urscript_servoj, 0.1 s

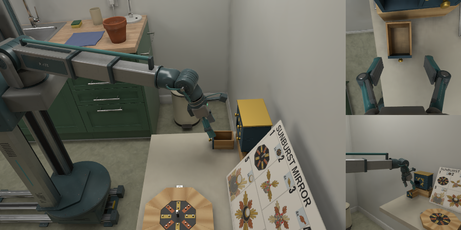R joints 20 87 152 152 6 -66 -17, 854 -263 920, 37 -3 -93, -7 -100 0, 76. Torso joints 683. Camera 788 -1045 1619, -8 78 -62, 100 3 -9
servoj([0.3433, 1.5171, 0.152, 0.152, 0.1104, -1.1520, -0.3018])
rq_move(54)
set_torso([0.683])

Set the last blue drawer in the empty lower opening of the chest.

servoj([0.3331, 1.5030, 0.147, 0.147, 0.1041, -1.1367, -0.2841])
